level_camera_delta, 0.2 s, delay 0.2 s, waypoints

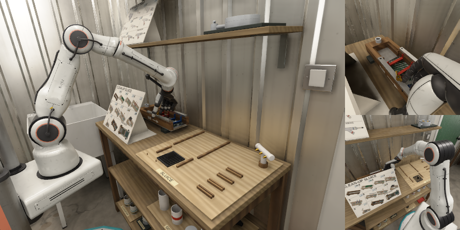R -116 364 1104, -47 88 8, 36 11 93, 48, tips 21 20 177, 21 116 178, 9 62 106, -14 57 94, -30 55 85. Base. Camera 483, -2 33 94, 100 7 0

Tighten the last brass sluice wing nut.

R465500495499503501498t500500500i500496499m500500499r500500500l501500499 B500500500
